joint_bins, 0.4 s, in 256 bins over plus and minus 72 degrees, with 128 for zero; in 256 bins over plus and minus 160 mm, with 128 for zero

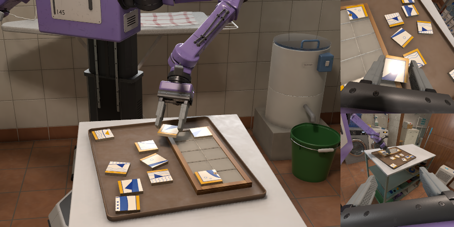R joints 137 128 52 142 116 77 -101, 320 -207 306, 22 95 -23, 93 -13 34, 94. L joints 72 117 72 135 15 31 57, 386 454 67, 70 8 -71, 11 -99 0, 54. Torso joints 790. Camera 1464 894 643, -84 -34 -42, -38 93 1

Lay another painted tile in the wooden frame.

128 128 128 128 128 128 128 255 69 130 168 113 141 70 134 125 127
